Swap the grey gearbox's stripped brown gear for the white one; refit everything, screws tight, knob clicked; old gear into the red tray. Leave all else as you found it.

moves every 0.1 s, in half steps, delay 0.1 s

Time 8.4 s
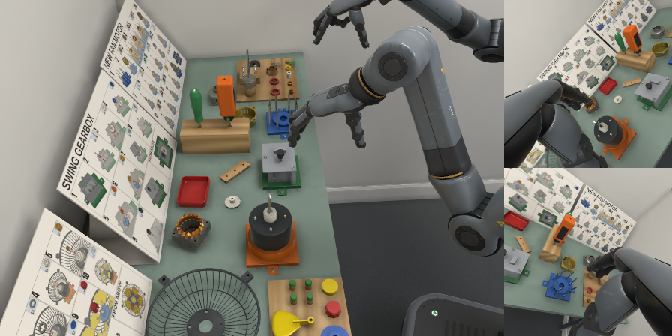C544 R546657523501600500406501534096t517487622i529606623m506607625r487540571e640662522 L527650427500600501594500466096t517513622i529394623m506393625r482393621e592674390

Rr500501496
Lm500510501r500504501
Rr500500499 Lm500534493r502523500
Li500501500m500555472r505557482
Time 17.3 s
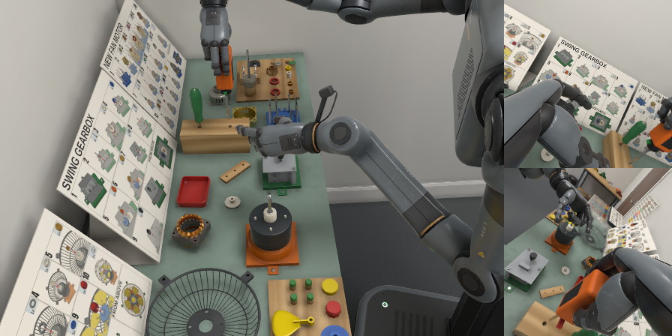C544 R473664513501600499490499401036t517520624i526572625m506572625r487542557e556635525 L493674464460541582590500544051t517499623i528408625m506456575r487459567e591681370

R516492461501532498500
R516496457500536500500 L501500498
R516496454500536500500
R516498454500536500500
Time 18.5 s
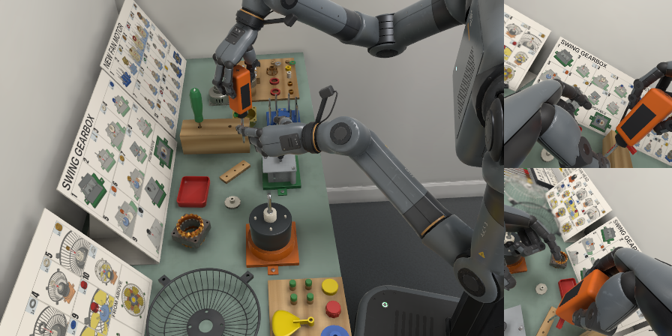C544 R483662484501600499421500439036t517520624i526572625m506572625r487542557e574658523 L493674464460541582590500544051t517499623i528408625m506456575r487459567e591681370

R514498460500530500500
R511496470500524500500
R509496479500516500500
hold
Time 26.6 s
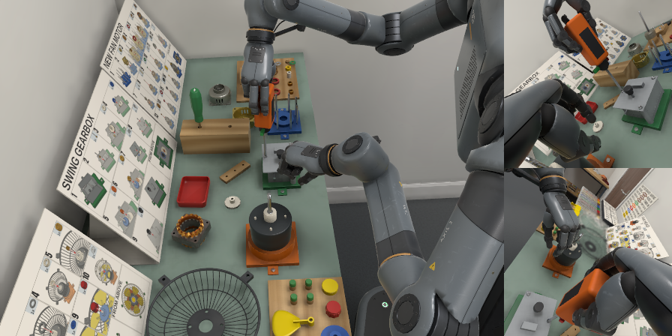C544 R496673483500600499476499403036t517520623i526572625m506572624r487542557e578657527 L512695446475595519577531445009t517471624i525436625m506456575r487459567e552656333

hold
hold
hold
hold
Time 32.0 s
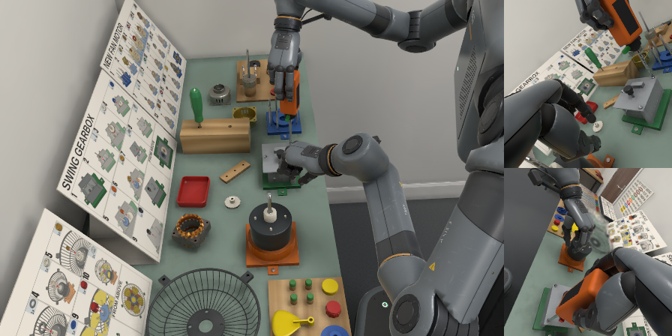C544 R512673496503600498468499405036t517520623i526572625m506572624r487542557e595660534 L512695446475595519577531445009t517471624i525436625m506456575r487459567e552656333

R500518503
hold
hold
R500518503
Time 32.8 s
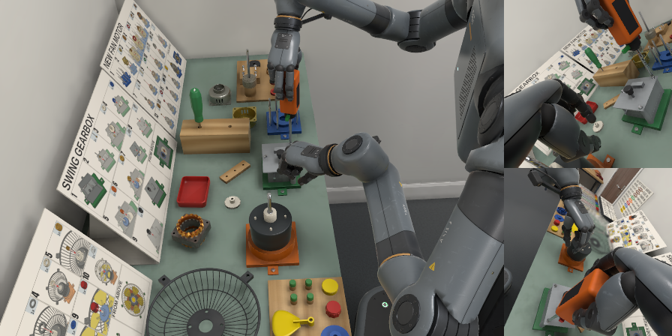C544 R512672496503600498468499405036t517520623i526572625m506572624r487542557e594660534 L512695446475595519577531445009t517471624i525436625m506456575r487459567e552656333

R500518503
hold
hold
hold
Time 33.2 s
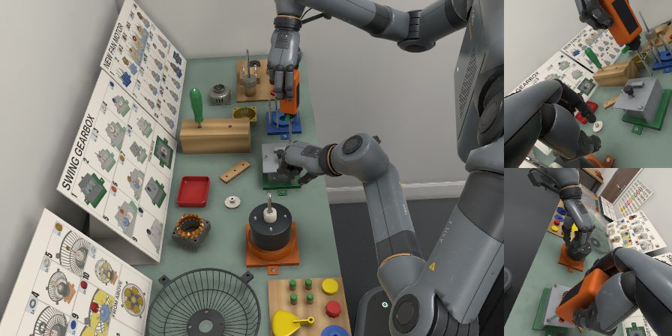C544 R512672496503600498468499405036t517520623i526572625m506572624r487542557e594660534 L512695446475595519577531445009t517471624i525436625m506456575r487459567e552656333

hold
hold
R500516503
hold
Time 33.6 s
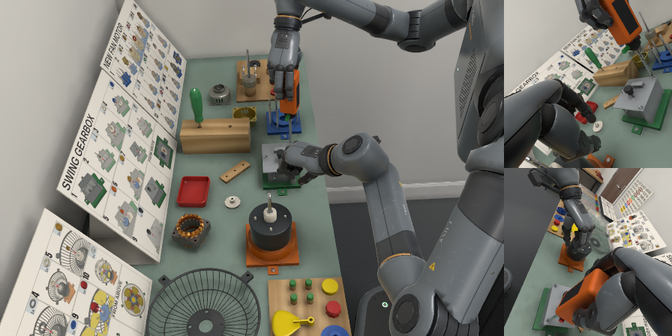C544 R512672496503600498468499405036t517520623i526572625m506572624r487542557e594660534 L512695446475595519577531445009t517471624i525436625m506456575r487459567e552656333

R499514502
R500500500
R501484498
R502472488
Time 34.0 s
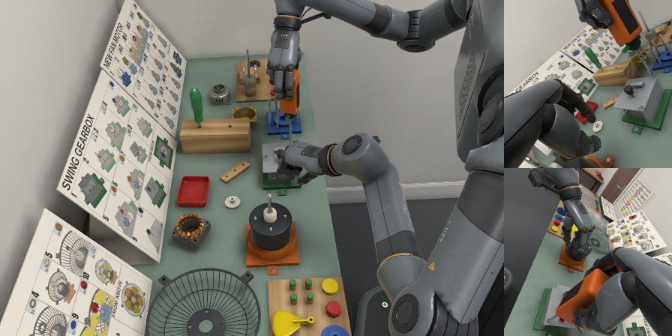C544 R512672496504600498468499405036t517520623i526572625m506572625r487542557e594660534 L511695446475595519577531445009t517471624i525436625m506456575r487459567e552656333

R502468471
R504478447
R504488431e482512481
R503492426502500501500
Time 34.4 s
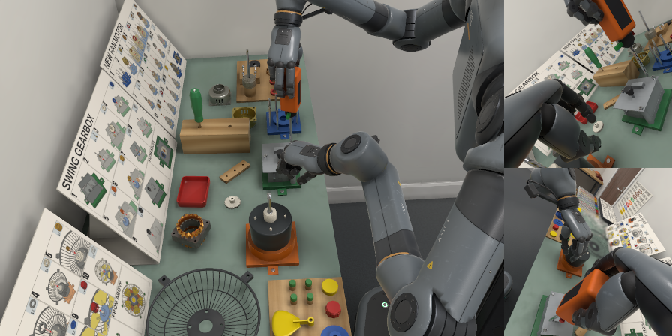C544 R513667488504600498468499405036t517520623i526572625m506572625r487542557e590660532 L511695447475595518577531445009t517471624i525436625m506456575r487459567e552656333

R500494429
R501500444
R503508464
R502516481499498502500
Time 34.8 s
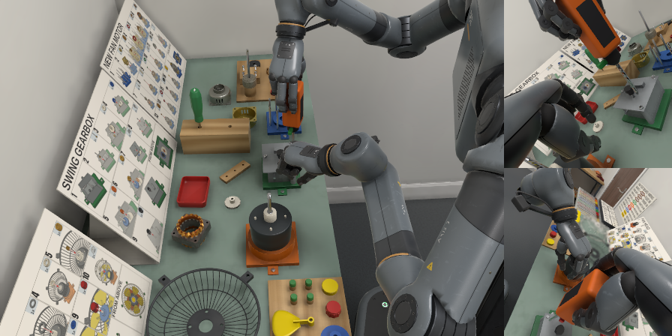C544 R513667474503600499468500405036t517520623i526572625m506572625r487542557e587662528 L511695446475595518577531445009t517471624i525436625m506456575r487459567e552656333

R502520494
R502512501
hold
R500498500
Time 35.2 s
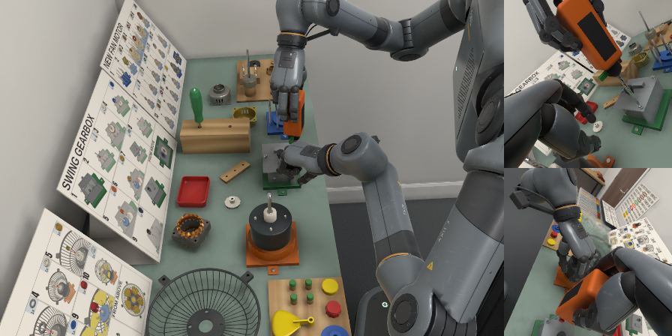C544 R513670473503600499469500405036t517520623i526572625m506572625r487542557e588662528 L511695447475595518577531445009t517471624i525436625m506456575r487459567e552656333

hold
R501500498
R500504500
R498510499
R498512499
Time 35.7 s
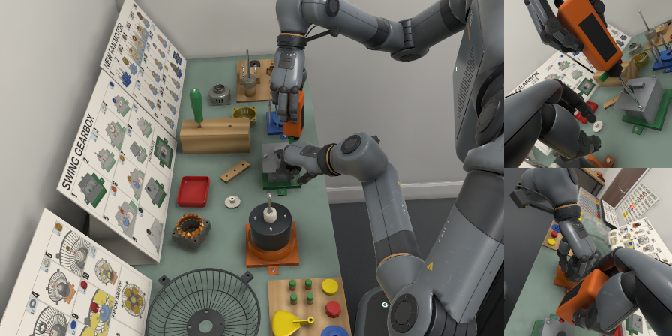C544 R513671472503600499469499405036t517520623i526572625m506572625r487542557e589663528 L511695447475595518577531445009t517471624i525436625m506456575r487459567e552656333

R500512500
R500506500
hold
hold
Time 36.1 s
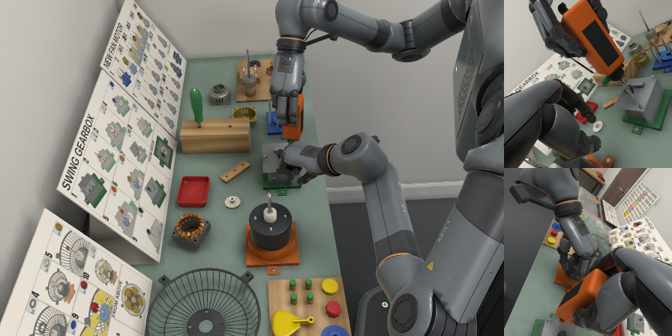C544 R513673472503600499469499405036t517520623i526572625m506572625r487542557e589663528 L511695446475595518577531445009t517471624i525436625m506456575r487459567e552656333

hold
R500512500
R500518500
R502518501
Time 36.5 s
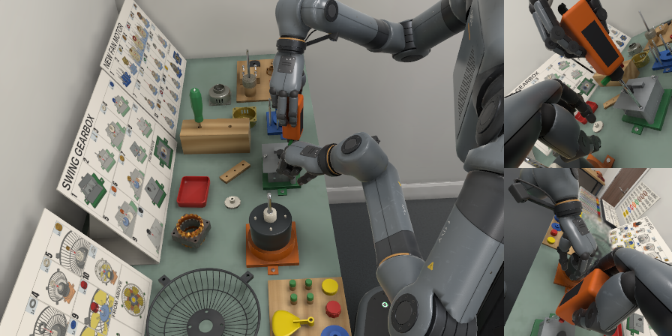C544 R513673472502600499469499405036t517520623i526572625m506572625r487542557e589663528 L512695446475595519577531445009t517471624i525436625m506456575r487459567e552656333

hold
hold
hold
hold
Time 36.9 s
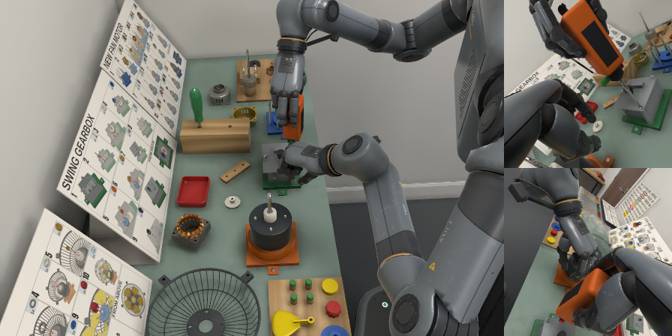C544 R513673472502600499469499405036t517520623i526572625m506572624r487542557e589663528 L512695446475595519577531445009t517471624i525436625m506456575r487459567e552656333

hold
hold
R499520502
hold
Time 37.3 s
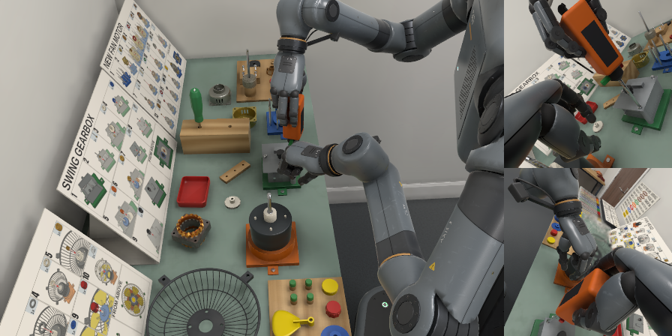C544 R513673472502600499469499405036t517520623i526572625m506572624r487542557e589663528 L512695446475595519577531445009t517471624i525436625m506456575r487459567e552656333

hold
R500520503
R500518503
R500516503
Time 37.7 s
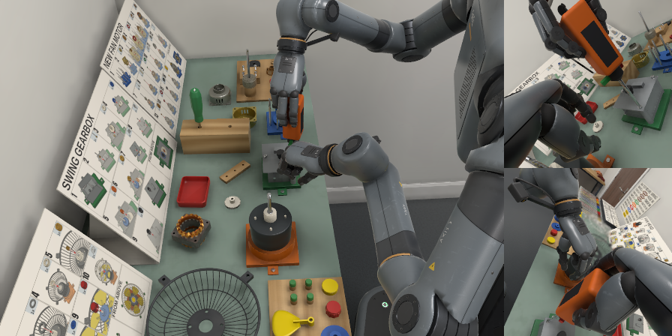C544 R513673472502600499469499405036t517520623i526572625m506572624r487542557e589663528 L512695446475595519577531445009t517471624i525436625m506456575r487459567e552656333

hold
hold
hold
R499516502
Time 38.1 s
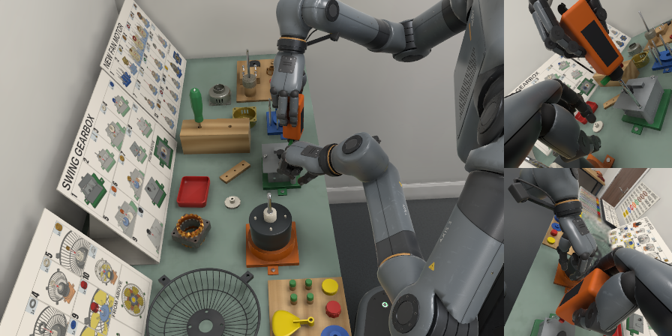C544 R513673472502600499469499405036t517520623i526572625m506572624r487542557e589663528 L512695446475595519577531445009t517471624i525436625m506456575r487459567e552656333

hold
hold
hold
R500516503
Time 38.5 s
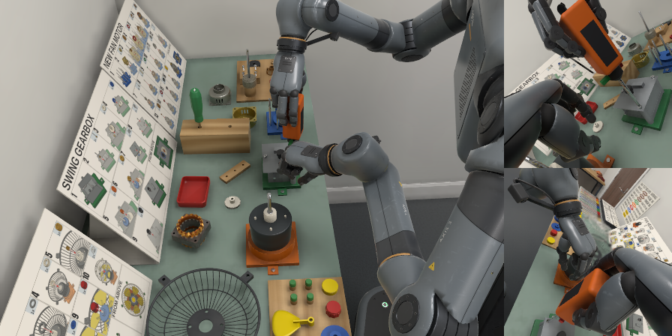C544 R513673472502600499469499405036t517520623i526572625m506572624r487542557e589663528 L512695446475595519577531445009t517471624i525436625m506456575r487459567e552656333

hold
hold
hold
hold
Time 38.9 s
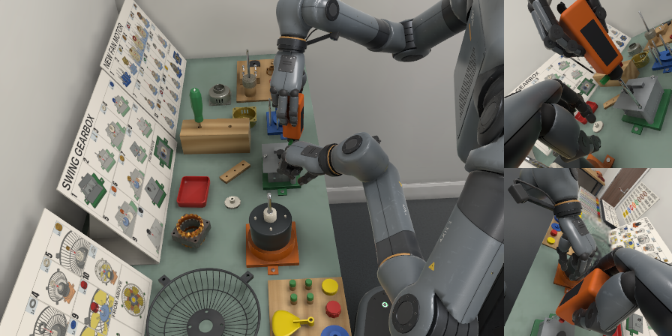C544 R513672472502600499469499405036t517520623i526572625m506572624r487542557e589663528 L512695446475595519577531445009t517471624i525436625m506456575r487459567e552656333

R499516502
hold
hold
hold
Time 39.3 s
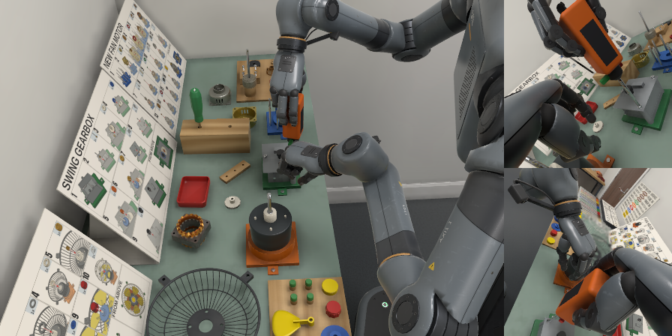C544 R513672472502600499469499405036t517520623i526572625m506572624r487542557e589663528 L512695446475595519577531445009t517471624i525436625m506456575r487459567e552656333

hold
hold
R500512503
R502496501
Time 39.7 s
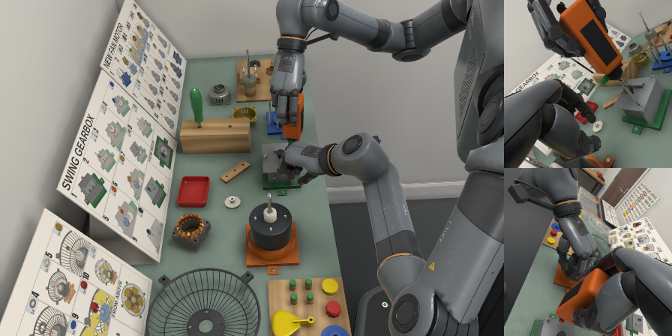C544 R513672472502600499469499405036t517520623i526572625m506572624r487542557e589663528 L512695446475595519577531445009t517471624i525436625m506456575r487459567e552656333

R502476501
R500452500
R498440503e473486499
R479446524500496500500
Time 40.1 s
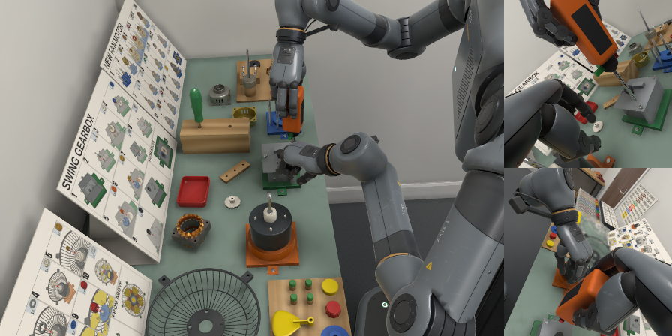C544 R513664473503600499469499405036t517520623i526572625m506572625r487542557e585661528 L511695447475595518577531445009t517471624i525436625m506456575r487459567e552656333

R455460546500492500500
R438472565500488500500
R431480573500488500500e456444526
R429486576499488502500e457440525
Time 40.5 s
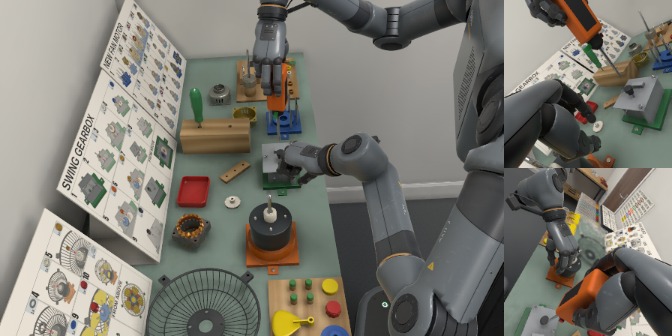C544 R500658485503600499477499403036t517520623i526572625m506572625r487542557e575651532 L511695447475595518577531445009t517471624i525436625m506456575r487459567e552656333

R429492576499488502500e454448509
R429502576500488500500
R430514575502486501500
R431524570502486501500
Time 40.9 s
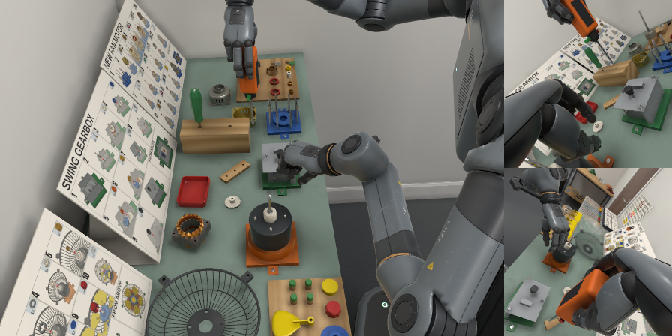C544 R484658503503600498487498401036t517520623i526572625m506572625r487542557e564640531 L511695447475595518577531445009t517471624i525436625m506456575r487459567e552656333

R435528566502488501500
R449526551502492501500
R467526535502494501500
R485528516
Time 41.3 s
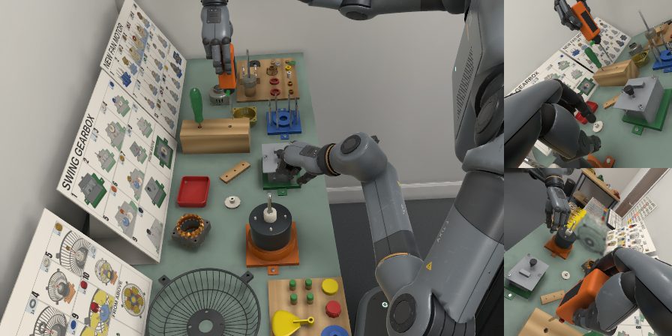C544 R472665514504600497494497400036t517520623i526572625m506572625r487542557e554630526 L511695447475595518577531445009t517471624i525436625m506456575r487459567e552656333

R496528505
R501518498
R503504500502500501500
hold
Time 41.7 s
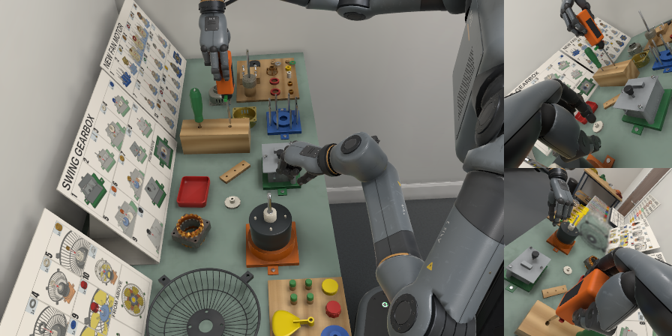C544 R472669515503600498495498400036t517520623i526572625m506572625r487542557e554631525 L511695447475595518577531445009t517471624i525436625m506456575r487459567e552656333

hold
R501498498
hold
R500502500
R497510500
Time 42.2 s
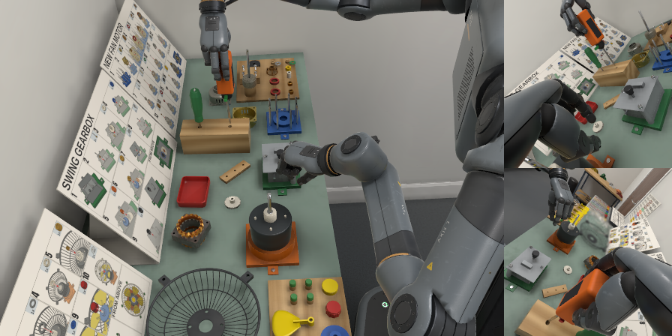C544 R472670515503600498495498400036t517520623i526572625m506572625r487542557e554631525 L511695447475595518577531445009t517471624i525436625m506456575r487459567e552656333

R497516500
R500520500
R500524500
R500528500
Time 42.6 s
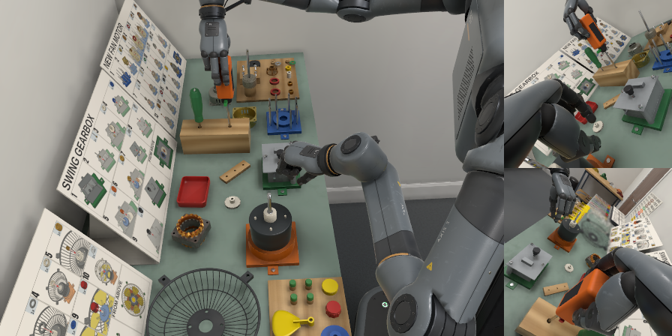C544 R471675515503600498495498400036t517520623i526572625m506572625r487542557e553632524 L511695447475595518577531445009t517471624i525436625m506456575r487459567e552656333

R500536500
R500546500
R500548500
R501540498
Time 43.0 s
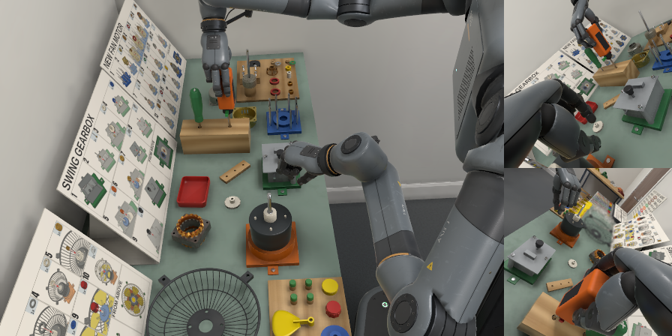C544 R471684515503600498495498400036t517520623i526572625m506572625r487542557e553634521 L511695447475595518577531445009t517471624i525436625m506456575r487459567e552656333

R501526498
hold
hold
R500500500
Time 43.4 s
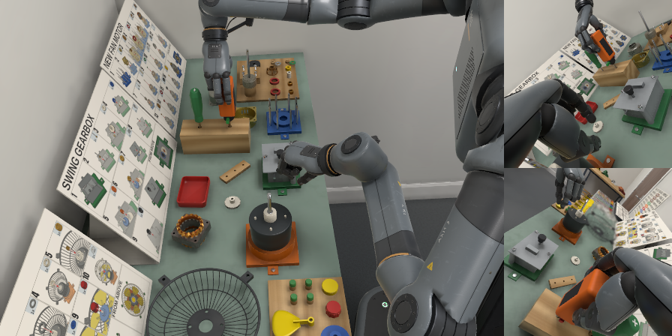C544 R471688515503600498495498400036t517520623i526572625m506572625r487542557e553634520 L511695447475595518577531445009t517471624i525436625m506456575r487459567e552656333

hold
R500502500t501518496i499491498m500492497
Rt500499500i500499500m500499500
Ri500501500m500501500
Rt500499500i500502500m500502500
Rt500499500i500502500m500502500
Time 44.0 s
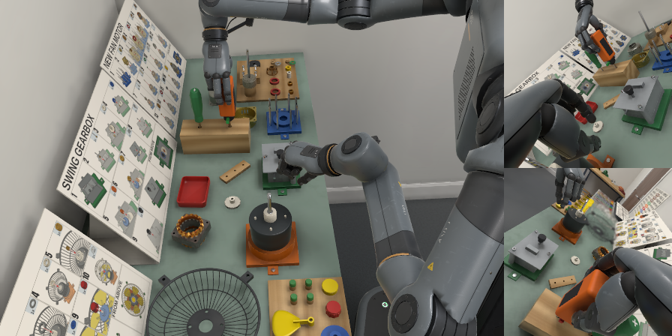C544 R472688515503600498495498400040t517517624i526574625m506574625r487542557e552634520 L511695446475595519577531445009t517471624i525436625m506456575r487459567e552656333

Rt500498500i500503500m500503500
Rt500493500i501507500m500508500r500499504
Rt500490500i501511500m500512500r500499505
Rm500508500r500499505
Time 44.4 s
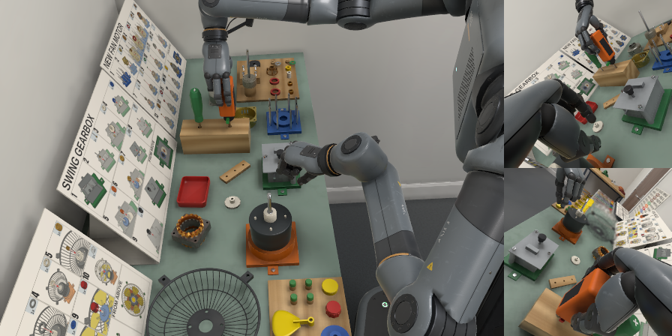C544 R472688515503600498495498400054t517511624i527582625m506582625r487541560e552634520 L511695447475595518577531445009t517471624i525436625m506456575r487459567e552656333

Rt500496500r500499505
Rr500499505
hold
R500488500
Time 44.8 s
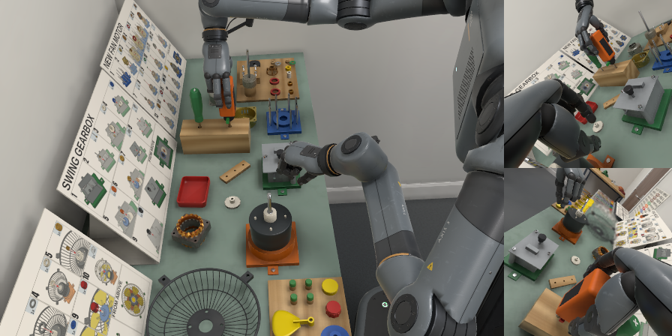C544 R472688515503600498495498400062t517507624i527586625m506586625r487540566e552634520 L511695447475595518577531445009t517471624i525436625m506456575r487459567e552656333

R500468500
R500442500
R501420498
R508422493500506500500t500506500i500497500m500494500
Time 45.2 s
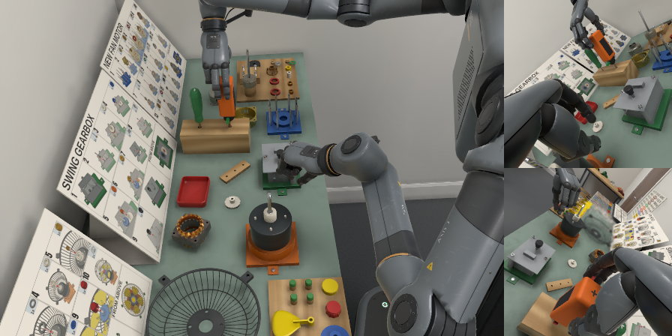C544 R471676515503600498495498400062t517507624i527586625m506586625r487540567e553632523 L511695447475595518577531445009t517471624i525436625m506456575r487459567e552656333

R518444487500516500500t500511500i499491500m500489500
R529470482500526500500t500510500i499490500m500495500e550536537
R535488479500532500500t500504500i500496500m500495500
R537496476500534500500t500502500i500496500
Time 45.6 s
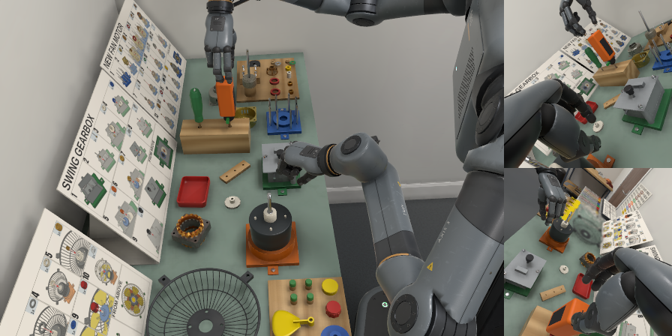C544 R477668511502600499477500403044t517517624i526577625m506578625r487540567e563639530 L511695446475595518577531445009t517471624i525436625m506456575r487459567e552656333

R537498473500534500500t500504499i500496499m500495499r500500499
R535502472500532500500t500501500i500498500m500499500r500501500
R537506473498534499500
R536510475498534499500i500501500m500501500r500500501
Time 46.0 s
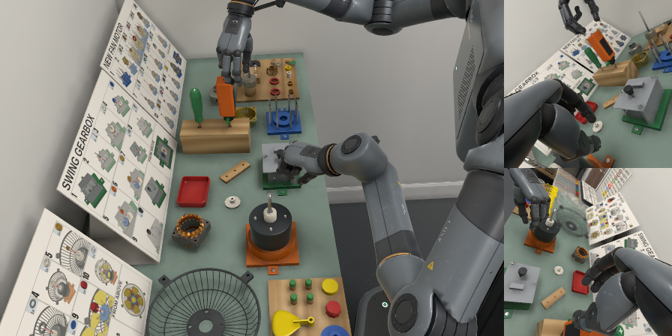C544 R485668506502600499452500412040t517518624i526575625m506575625r487541566e576649534 L511695446475595519577531445009t517471624i525436625m506456575r487459567e552656333

R533514478500534500500
R526518480500534500500
R521520483500534500500
R517522485500532500500
